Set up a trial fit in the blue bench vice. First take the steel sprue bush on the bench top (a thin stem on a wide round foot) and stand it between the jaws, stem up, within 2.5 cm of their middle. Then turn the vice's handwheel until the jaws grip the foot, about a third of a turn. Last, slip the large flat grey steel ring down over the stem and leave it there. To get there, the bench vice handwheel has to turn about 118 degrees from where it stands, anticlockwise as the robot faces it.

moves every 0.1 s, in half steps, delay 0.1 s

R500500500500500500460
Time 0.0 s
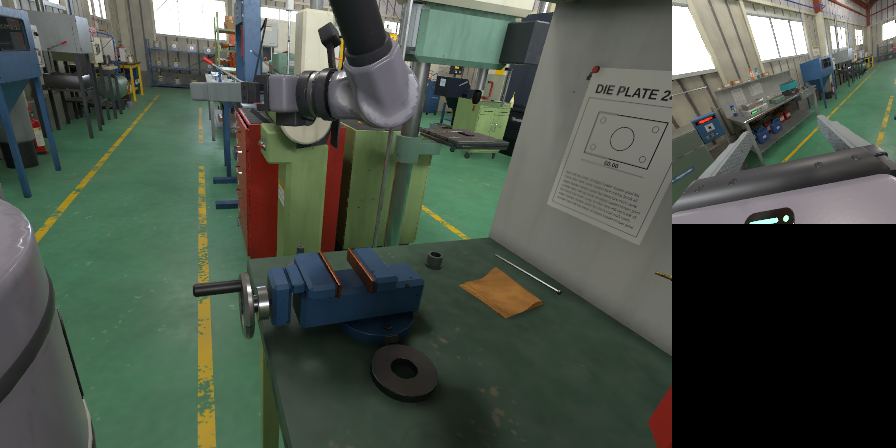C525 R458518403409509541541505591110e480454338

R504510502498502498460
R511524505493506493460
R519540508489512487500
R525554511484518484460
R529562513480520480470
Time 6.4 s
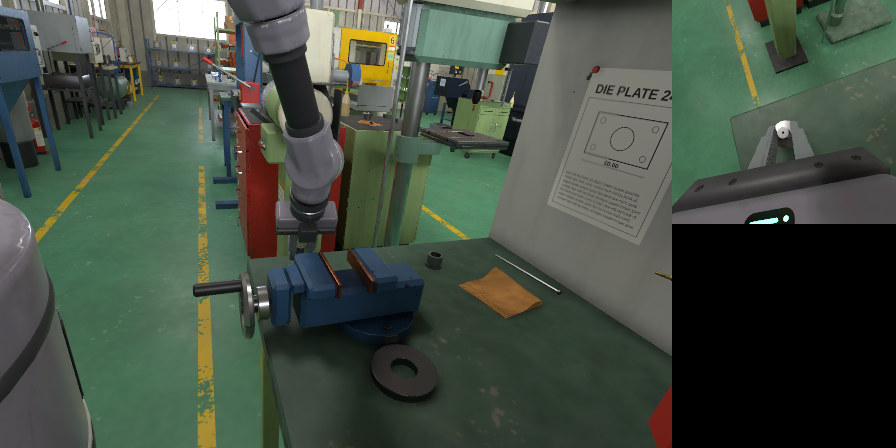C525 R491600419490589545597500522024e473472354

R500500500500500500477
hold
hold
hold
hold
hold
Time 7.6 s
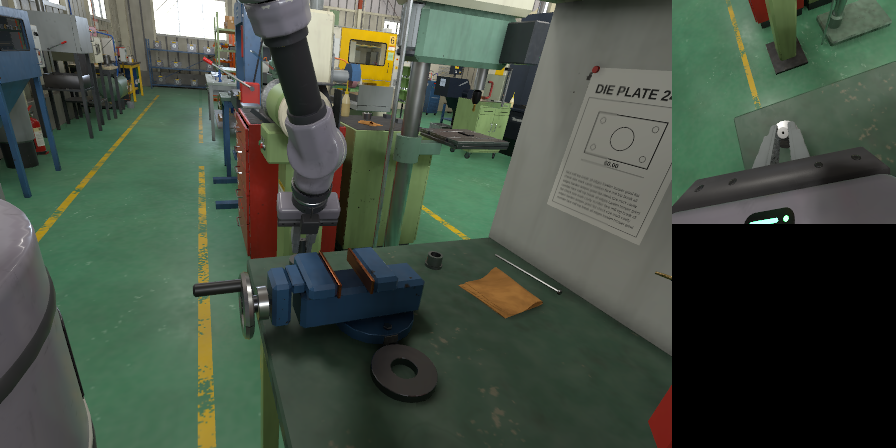C525 R493591417490589545598499522016e473464351

R520412462
R522412458
R527420451500506502500
R532430442500514502500
R541446429498522500500
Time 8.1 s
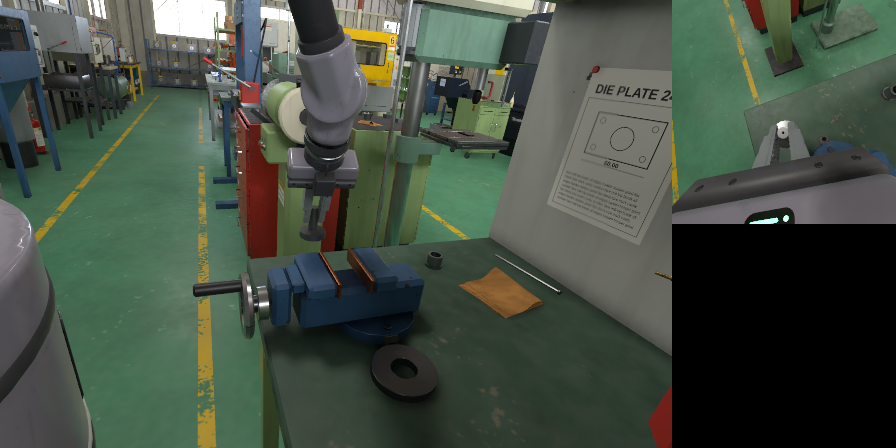C525 R500568404492588547599500517016e472444338

R546466421498528500500
R544484421498532500500
R543498425498532500500
R538506436498530500500
R531510449500524500500
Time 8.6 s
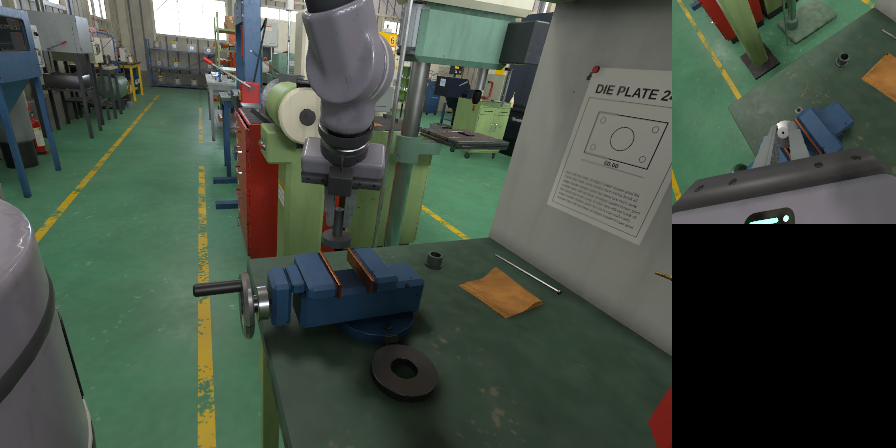C525 R511564384505588546599500488016e474436326

R519516466500514498500
R508518483498506498500
R502514496
R500508500500502500500
hold
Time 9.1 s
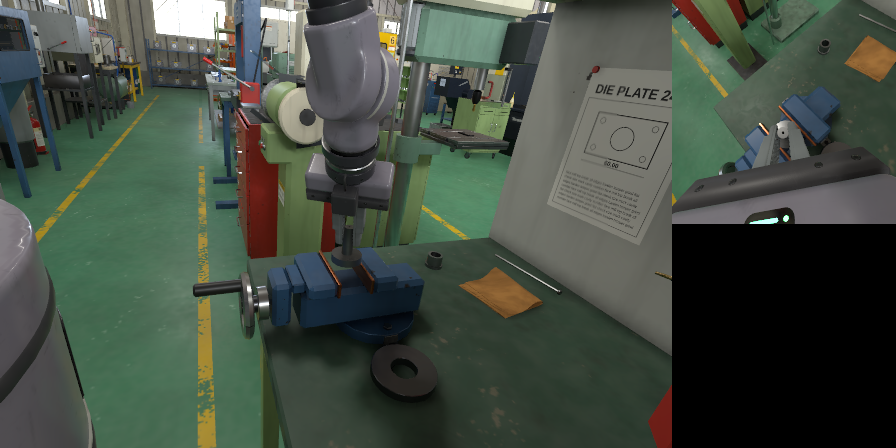C525 R514568380509589545598500481016e477438326

hold
hold
R500500500
R500504500
R500506500
R500506500
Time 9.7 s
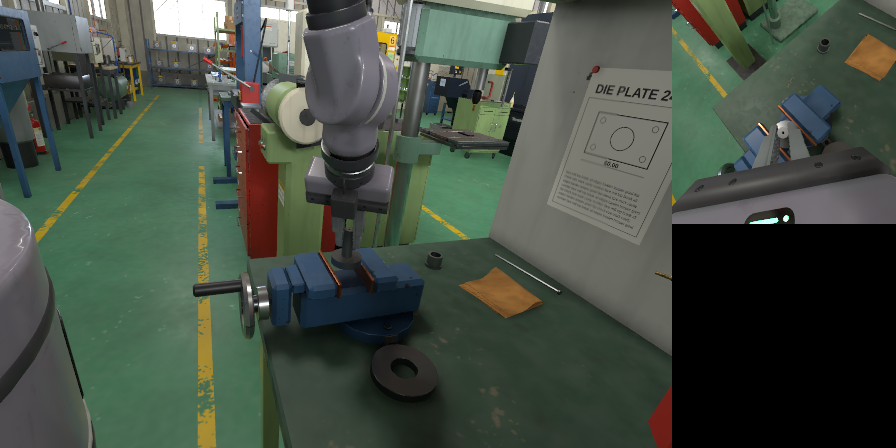C525 R514569380509589545598500481016e477439326

R500504500
R500502500
R500502498
R500504498
R500506500
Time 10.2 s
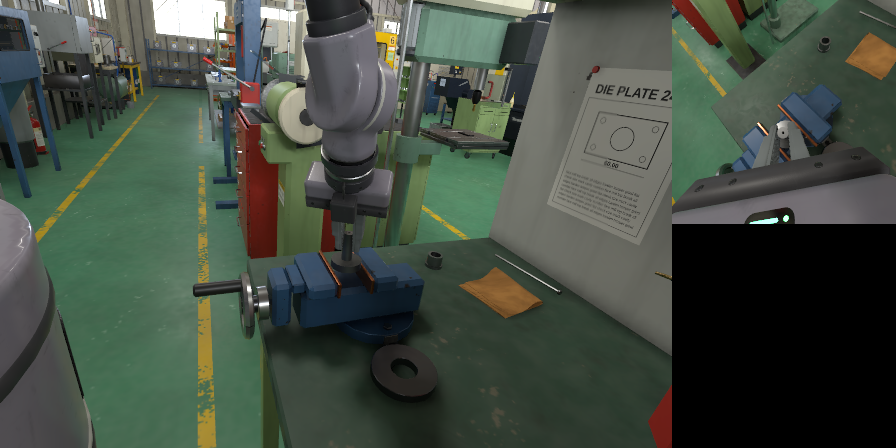C525 R514571380509589545598500481016e478440327

R500506500
R500508500
R500510500
R500510500
R500508498
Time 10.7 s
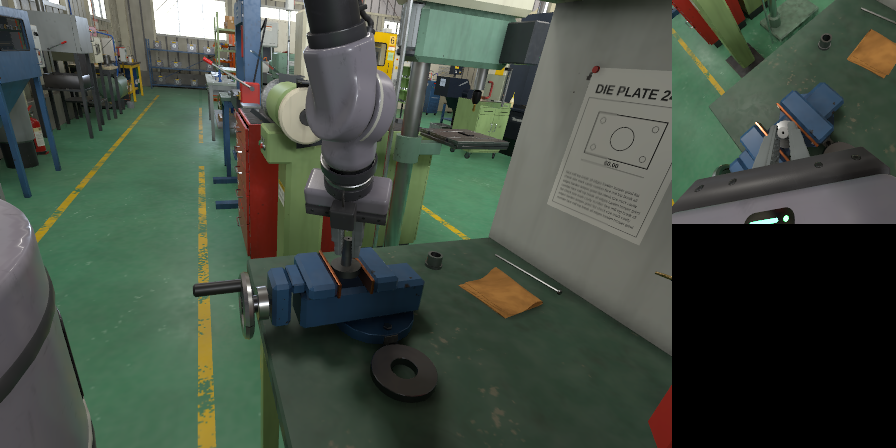C525 R514574380509589545598500481016e479442328

R500508498
R500510500
R500510500
R500510500
R500508498
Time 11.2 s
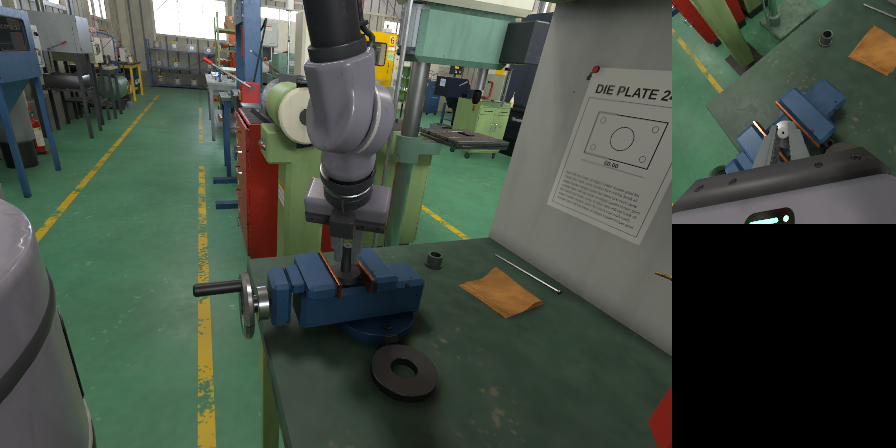C525 R514577380509589545598500481016e481444328

R498504498
hold
R500500500
hold
R500502500500500500528
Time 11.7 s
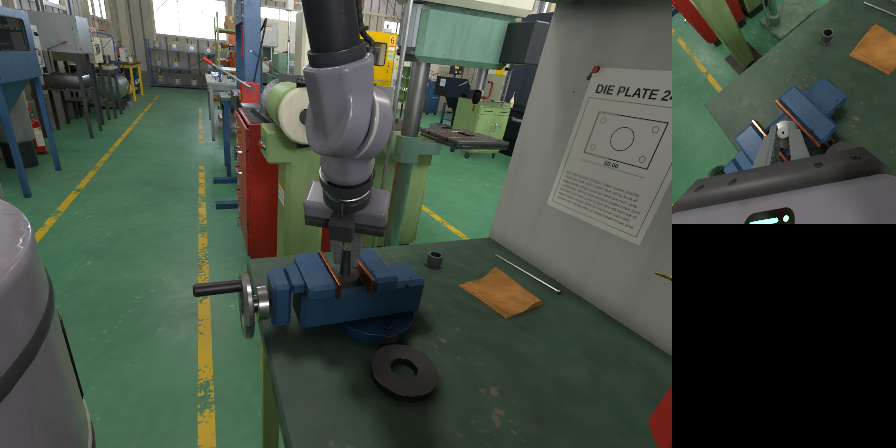C525 R514577380509589546598500481016e481445329

hold
hold
hold
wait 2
R500498500
R500480498
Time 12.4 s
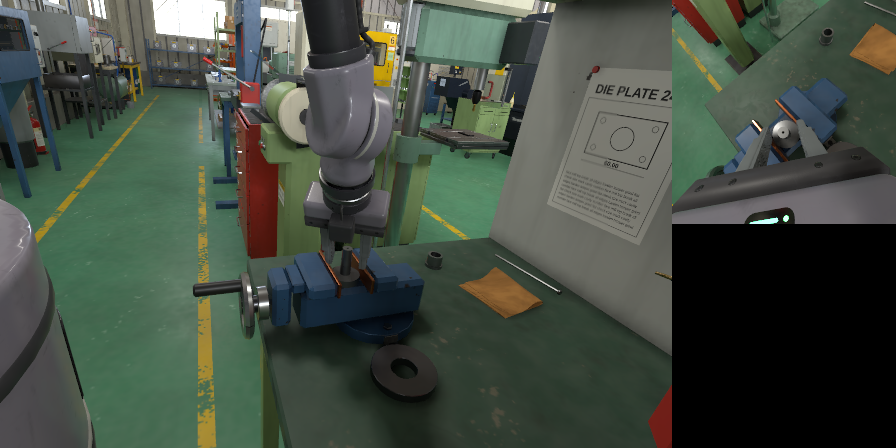C525 R514577380509589546598500481044e481445329

R497460492
R484450484501506506500
R471452477499514512500
R459472476498522516500
R452498479496526519500
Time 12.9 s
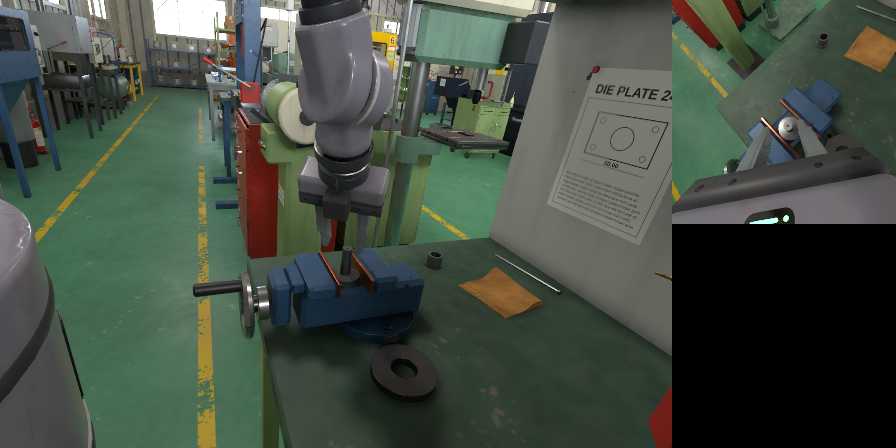C525 R510566376508589545596505474044e474434323

R448510479496526521500
R447512477496526522500
R447510477496528522500
R448510479498528520500
R448512479498526520500
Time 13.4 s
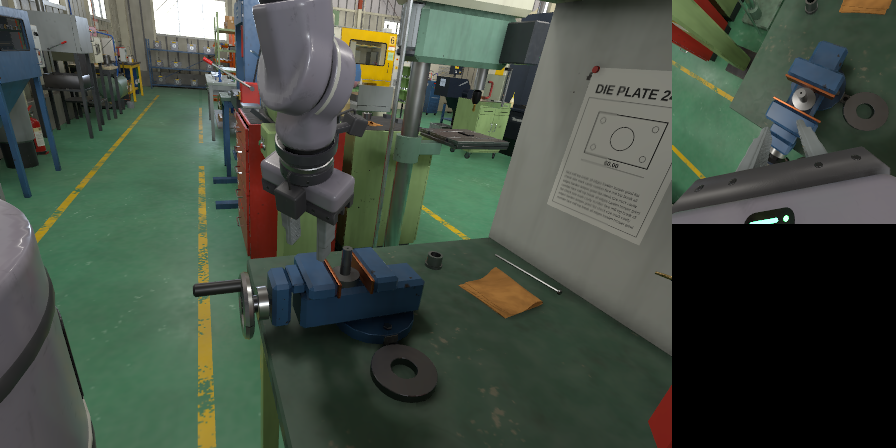C525 R495568370502591541583522449044e471432324

R447512477496526521500
R447510477496526521500
R448510479496526521500
R448512479496528521500
R448512479498528520500
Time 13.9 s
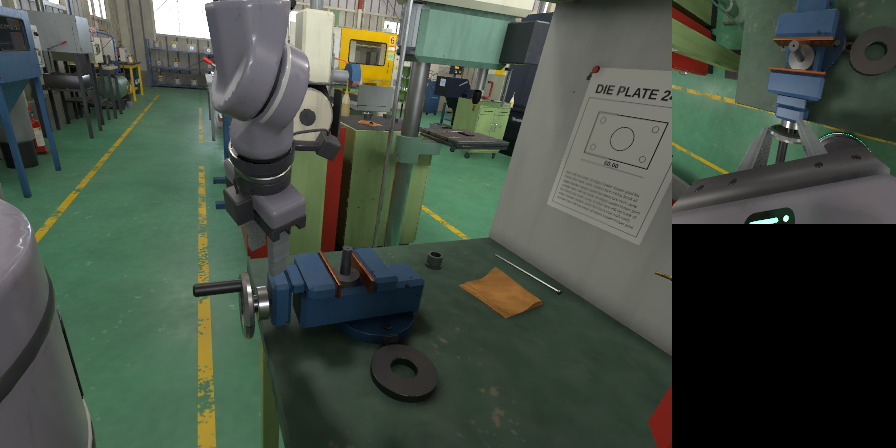C525 R481571364495592539561534429044e469431325

R450512479498526520500
R450514481498526520500
R452522487498522518500
R459532496498518516500
R470540505499512510500
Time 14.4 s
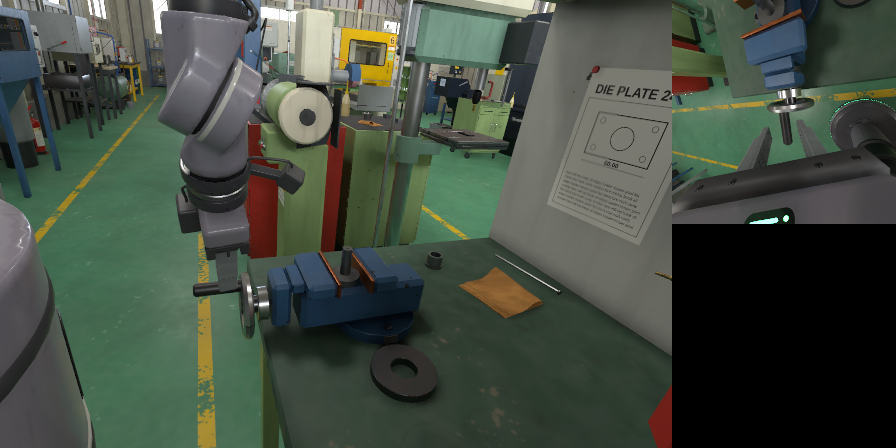C525 R467576359488591540535541416044e471435329

R481544514500506504500
R488542517500502502500
R493536515
R497522508
hold
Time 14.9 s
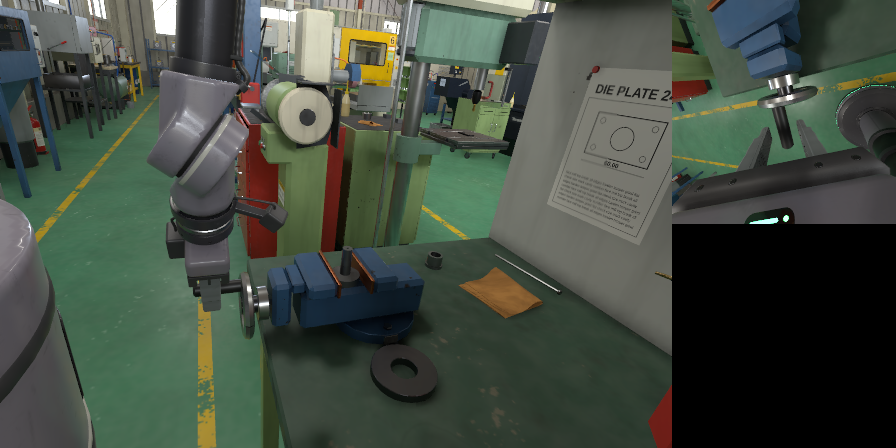C525 R463587363486591540530542414044e474446338

hold
R500500500500500500460
R500500500500500500460
R500500500500500500460
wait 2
R500500500500500500470
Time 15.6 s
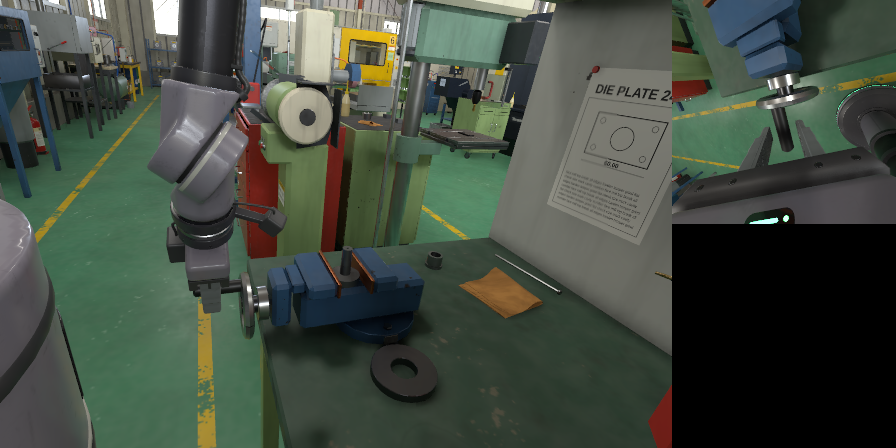C525 R463587363486591540530542414020e474446338

hold
hold
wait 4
R499500508
R496502517498502500500
R493506525
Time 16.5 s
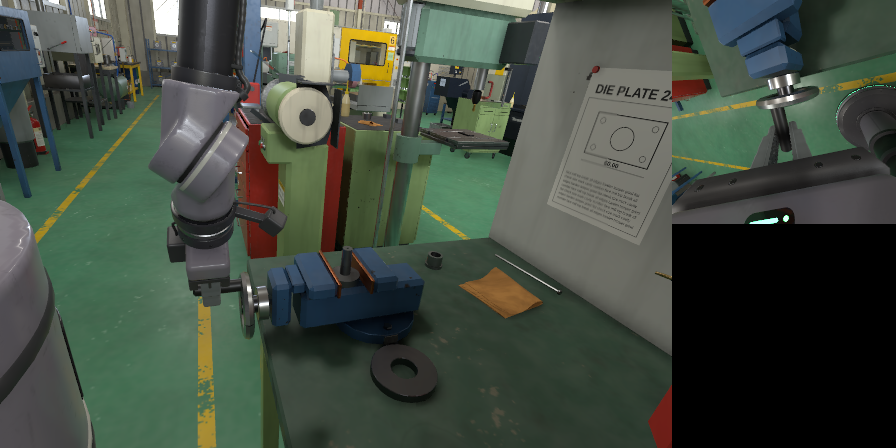C525 R463587364486591538530541414019e473446339

R491512531500502500500
R489520533
R491526533502502500500
R493532527498502500500
R494538523498502500500
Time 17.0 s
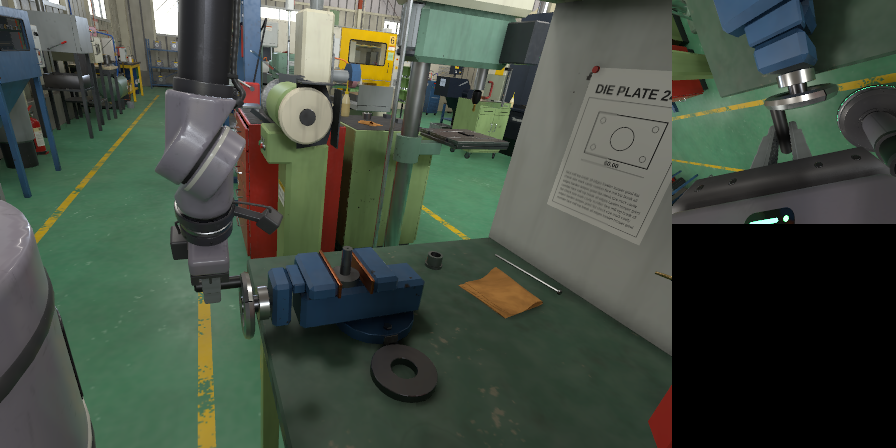C525 R461592370487592536531538413020e469450345

R496544519
R497544512498502500500
R500542502
R502540498498502500500
R503536492
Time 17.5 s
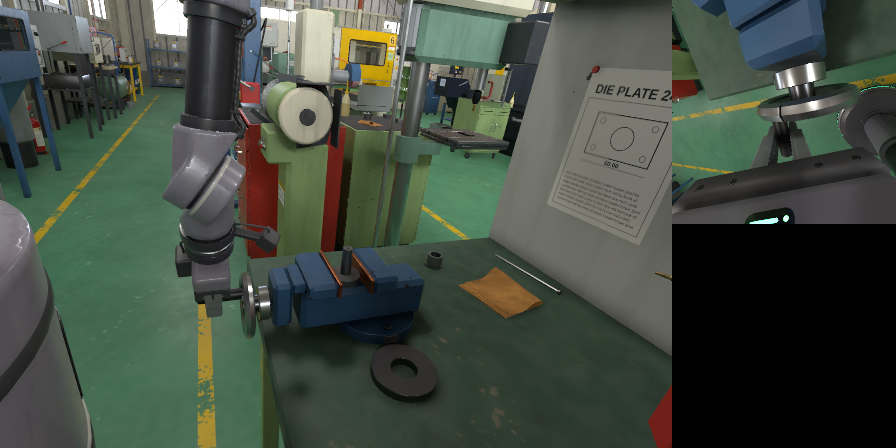C525 R460602373488593535531537412020e470459351

R505532489498502500500
R505528487
R505522487
R503518488
hold
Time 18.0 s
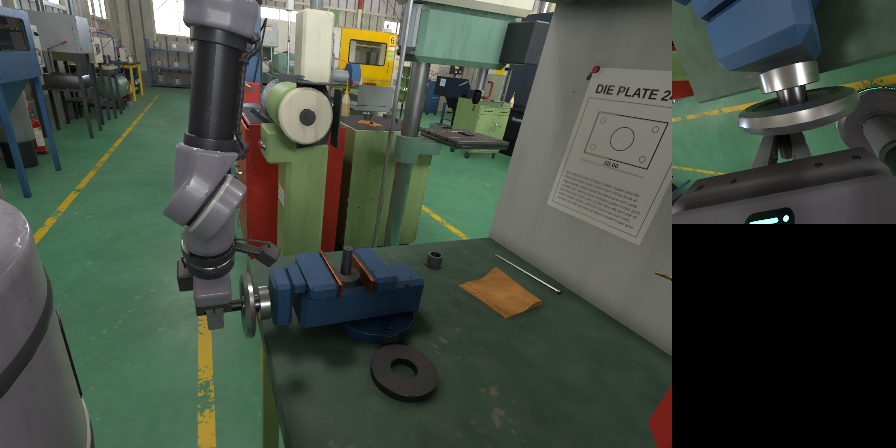C525 R461606372488593535531537412020e472463351

hold
R502500500500500500500
hold
hold
hold
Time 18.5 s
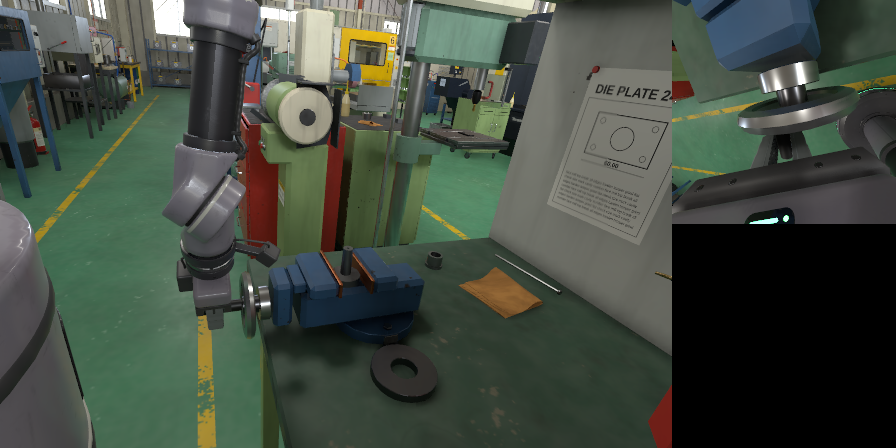C525 R461606372488593535531537412020e471463351

R500500500
hold
hold
hold
R500500500500500500500
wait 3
R500500500500500500529
hold
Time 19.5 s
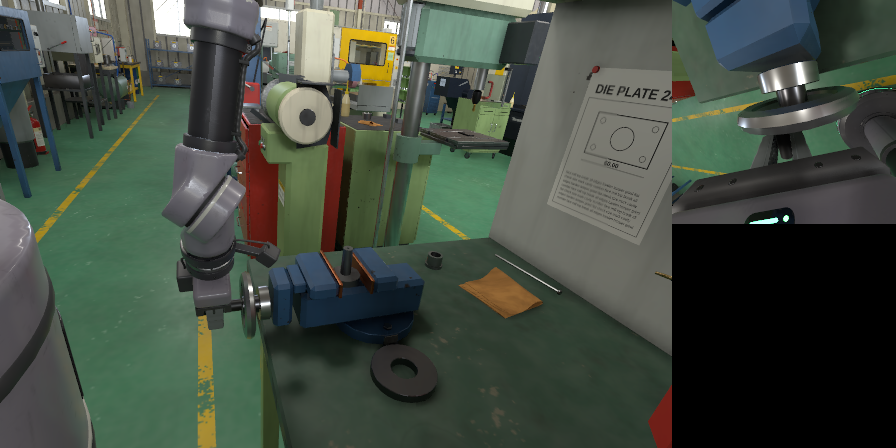C525 R461606372488593536531537413020e471463351

hold
hold
R500498500498500500500
R502484496496500500500
R501466490496500500500
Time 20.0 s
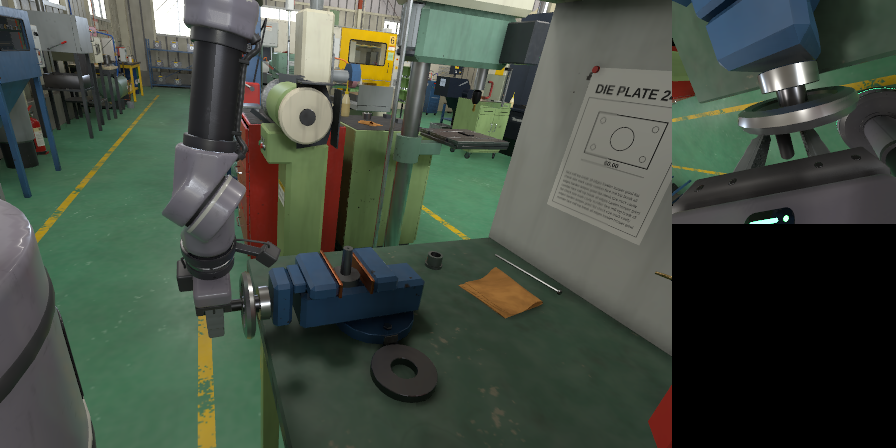C525 R461605372488593535531537412049e471461351

R506442481
R511422473
R515412468
R521410468500496498500
R537414468499490494500
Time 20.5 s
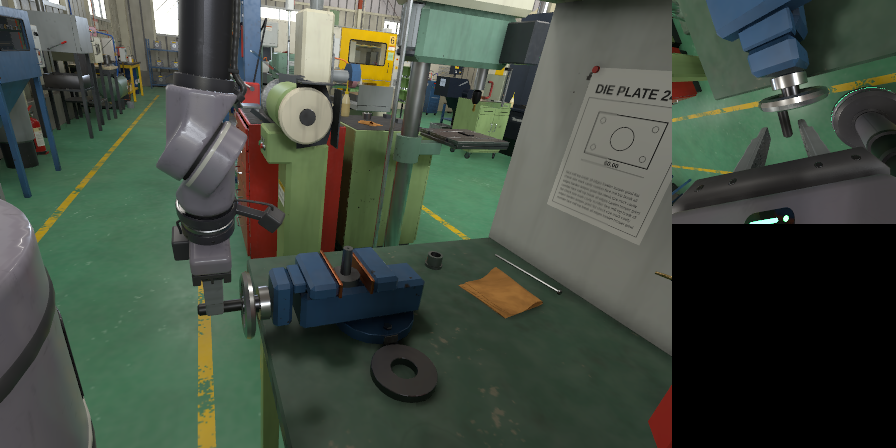C525 R464585365489593534532536412049e468440337

R553420472501486490500
R570430477501480486500
R580438480500476482500
R587450483502474480500
R591462483502474480500
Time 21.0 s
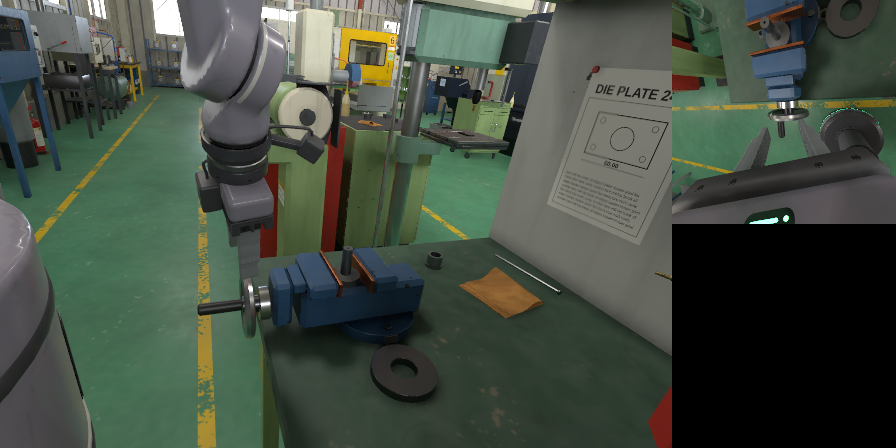C525 R481565358495594534551532420049e465425318

R593482482502474478500
R595504482502472476500
R595524484502472478500
R593540484502474478500
R591552483502474478500
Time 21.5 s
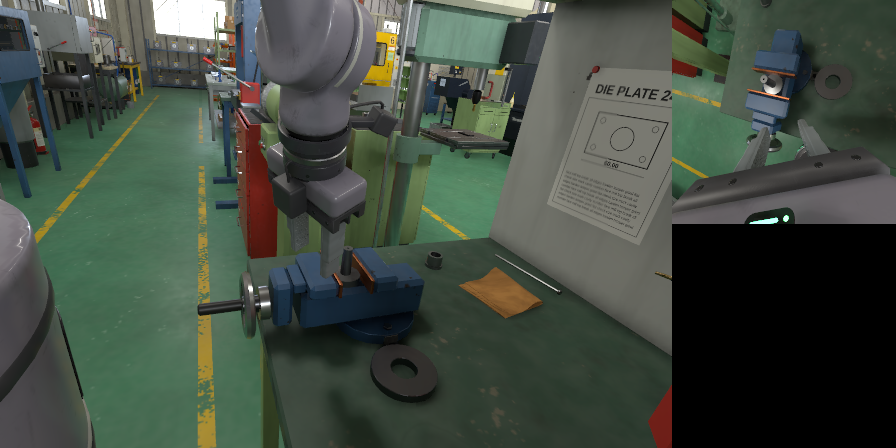C525 R506565353504593536575521438049e476430313

R587558483502474478540
R583562485502476478540
R579566486502478480540
R569562487502482482540
R555552490502486484540
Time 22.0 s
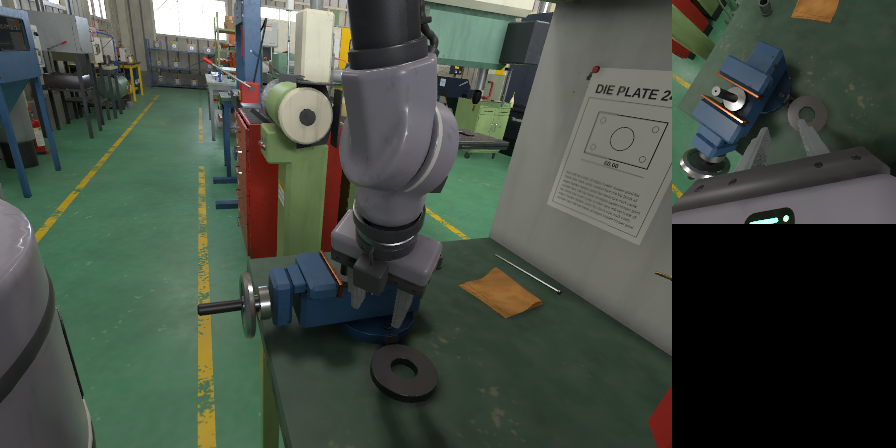C525 R528583349512591540590507458067e493448311

R540536494503490488532
R526524495501494492500
R516514496
R510506499
R504502500500500498500
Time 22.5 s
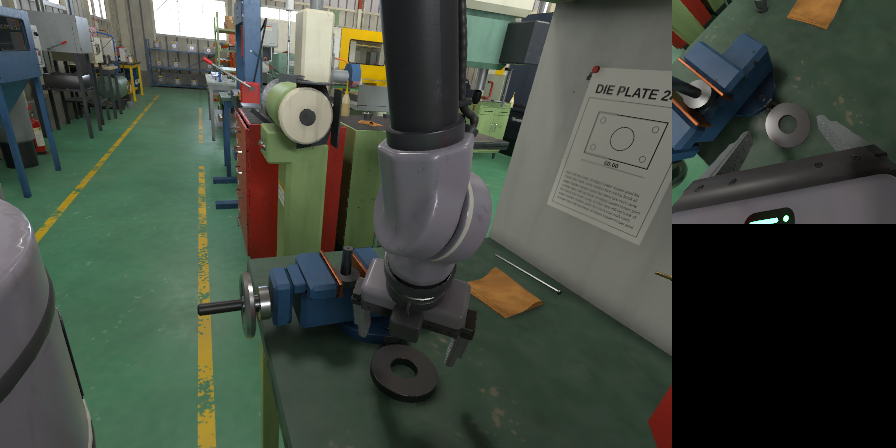C525 R536590347515589542593501465110e497455310

R502502500
hold
hold
hold
R503518506
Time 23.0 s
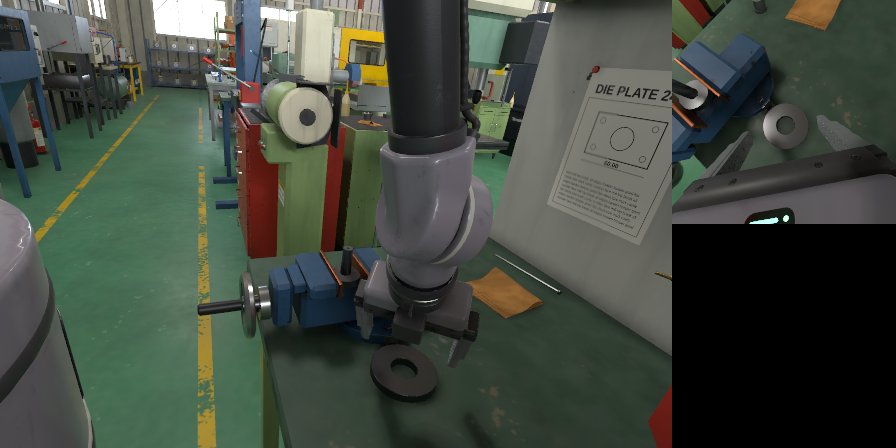C525 R537591347516589542594500465110e498456310

R505536514
R508542517
R508542515
R507536511
R505532510
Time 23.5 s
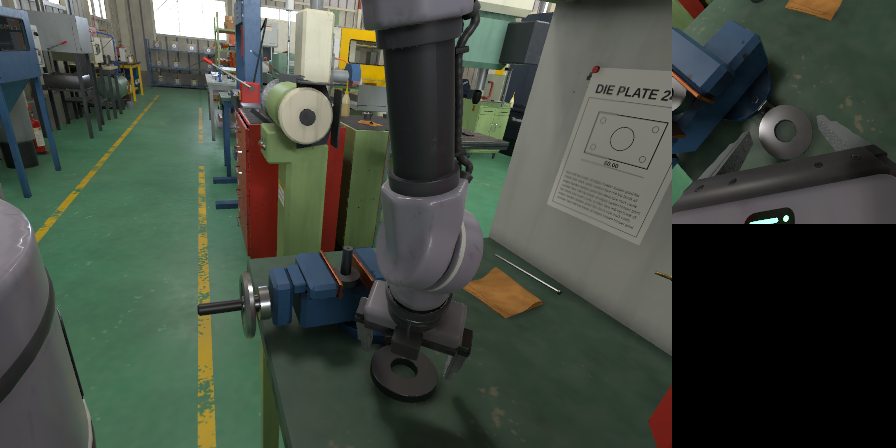C525 R538601351516590542594500465110e501466313

R505530508
R503526508
R502516504
hold
R500500500
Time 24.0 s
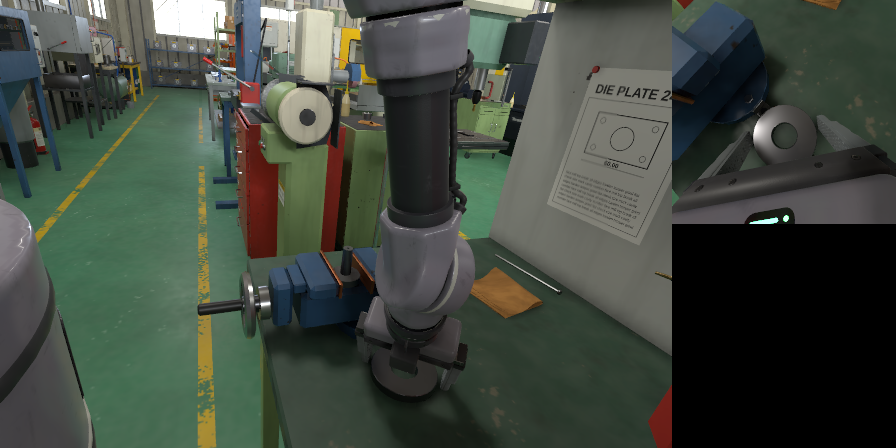C525 R539607353516589542594500465110e502471315

R500500500500498500460
R500500500500498500460
R500500500500500500460
hold
R500500500500500500490
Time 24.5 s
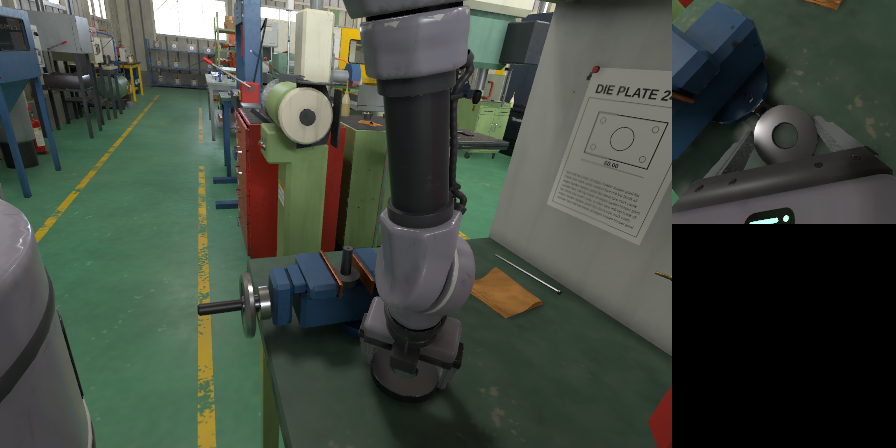C525 R539607353516589542594500465100e502471315

R500500500500500500490
R500500500500500500490
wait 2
R500478500
R500452500
R500428502
R498410502
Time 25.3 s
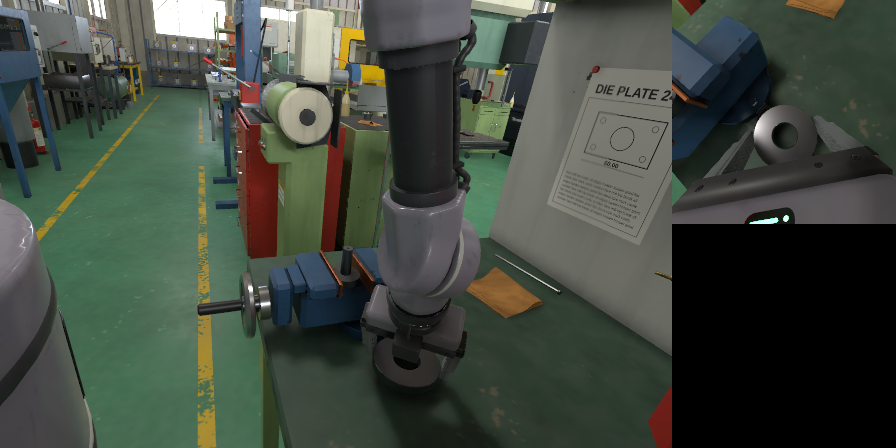C525 R539598353516590542594500465099e500463314

R498400502502500500500
R496398504
R491398513
R482400522500498500500
R466416540500494500500
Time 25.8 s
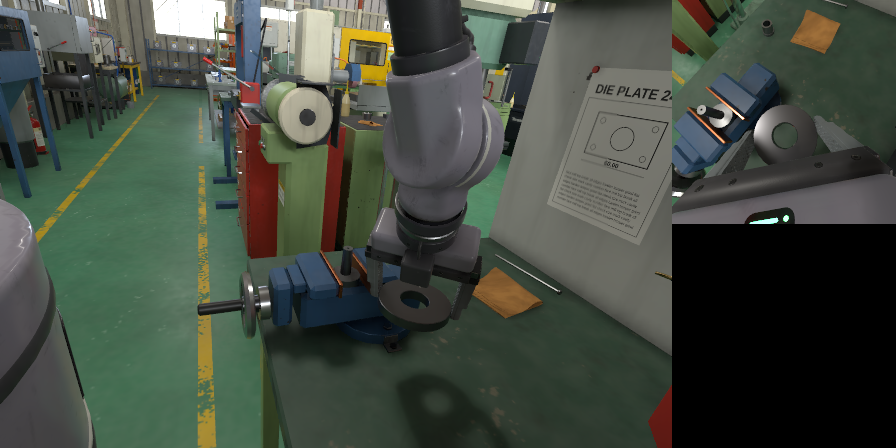C525 R536571355516589542594500465099e488442312

R451434555502492500500
R441460568502492500500
R435482575500492500500
R435494573500492502500
R442502564502492502500
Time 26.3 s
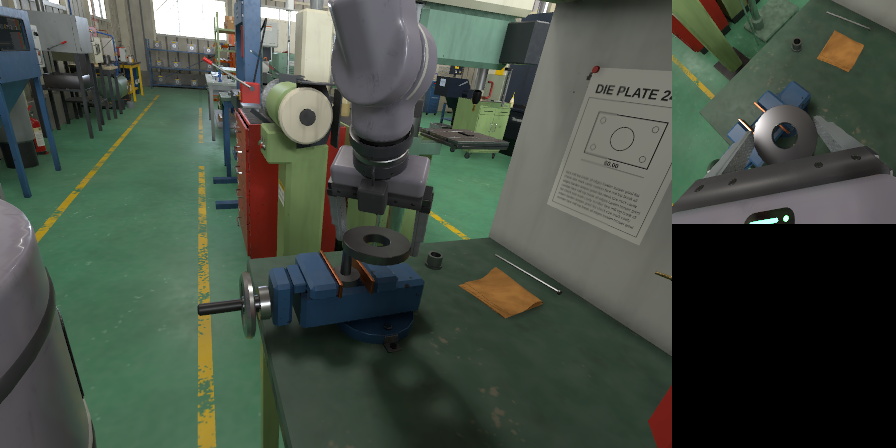C525 R520563374513590542596499472099e476434321

R460514544502494500500
R476520525
R489512509
hold
hold
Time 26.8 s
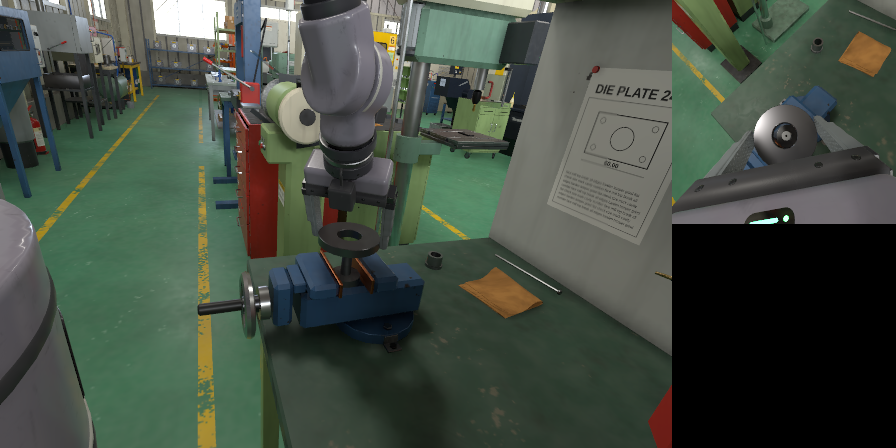C525 R514567381512589543597500475099e475437326

hold
R500516498
R500536498
R500538500
R500530498
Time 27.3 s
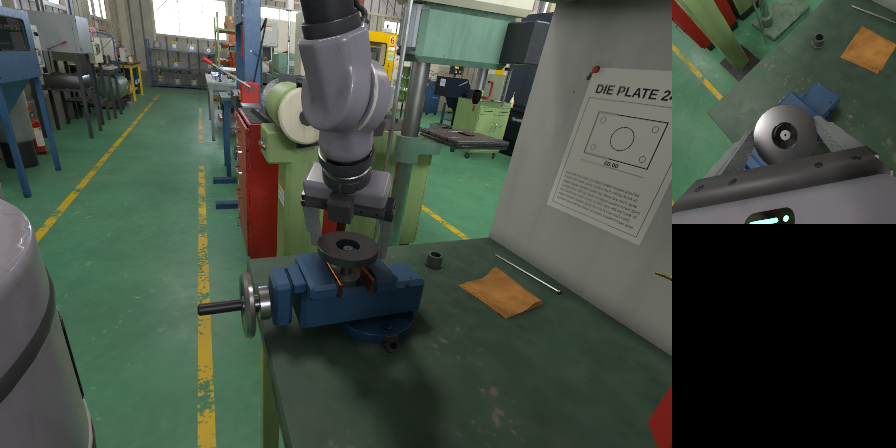C525 R515574381512589543597500475099e478441329

R500520498
R500514498
R500506498
hold
R498498498
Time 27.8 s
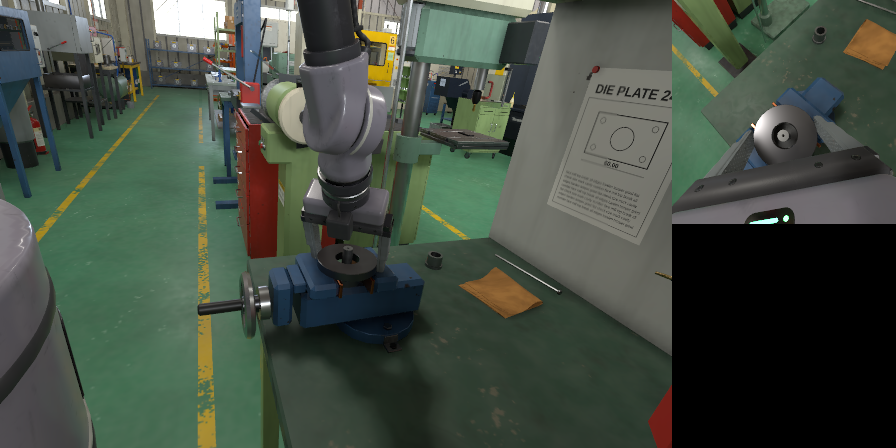C525 R515577381512589544597499475099e480444330

hold
R498502498500500500511
hold
hold
hold
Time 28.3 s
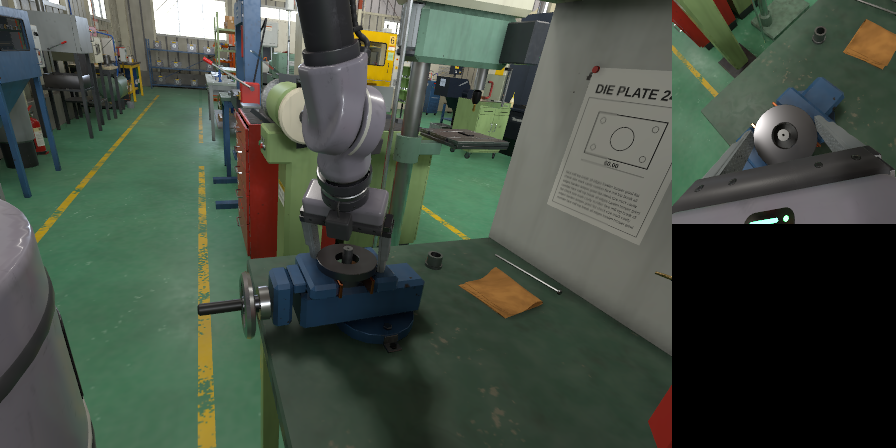C525 R515577380512589544597499474110e480444330

R498500500
R498486496
R499466492
R499448488
R497438486
